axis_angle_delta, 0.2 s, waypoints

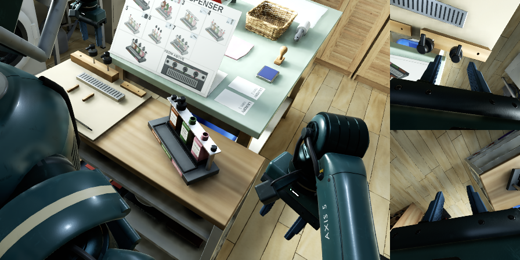R 359 -340 1075, 0 0 -100, 1 100 0, 46. L 487 549 942, 7 1 -100, -34 94 -1, 52. Base. Camera 5 -396 1536, 57 46 -69, 73 -66 16

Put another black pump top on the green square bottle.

right position: 0.0 0.0 0.0
left position: 0.0 0.4 -0.3; rotation: 0.00 0.00 1.00 2.0
